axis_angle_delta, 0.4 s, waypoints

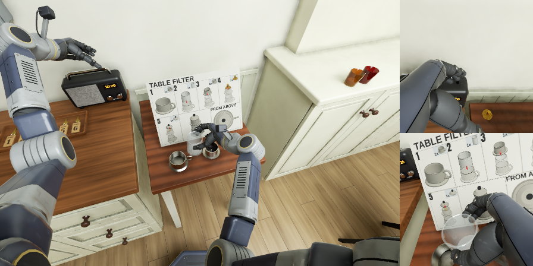R 536 10 152, 3 77 -63, 100 -5 0, 56, tips 15 11 124, 24 83 125, 6 82 125, -10 42 56, -22 42 51. L 744 379 373, 34 -60 -72, -87 -49 0, 96, tips 15 12 123, 21 -106 124, 4 -106 125, -13 -107 122, -28 -104 102. Base. Camera 110 1 729, 62 -1 -78, -1 -100 0

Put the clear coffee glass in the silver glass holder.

right position: -1.8 7.2 -1.8; rotation: 0.02 -0.03 1.00 7.5; gripper: 4.1; thumb: 0.2 2.4 -0.4; index: -0.1 -1.2 -0.1; middle: 0.0 -1.2 -0.2; ring: 0.0 0.0 0.0; little: 0.1 -0.1 0.1
left position: 0.0 0.0 0.0; rotation: 0.60 0.09 -0.80 0.8; thumb: 0.0 0.0 0.0; index: 0.0 0.0 0.0; middle: 0.0 0.0 0.0
